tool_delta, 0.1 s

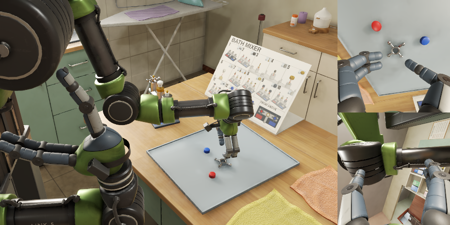R -192 262 420, -72 -69 -5, -69 72 -6, 126, tips 0 -75 146, 12 74 147, -12 74 147. L 192 737 933, 0 100 0, -22 0 98, 44, tips 0 31 130, 12 -30 131, -12 -30 131. Base. Camera 1666, 0 53 85, 100 0 0

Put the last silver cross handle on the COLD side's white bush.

R500500500i500500500m500500500 L500500504500500500501t500500500i500499500m500499500 B500500500
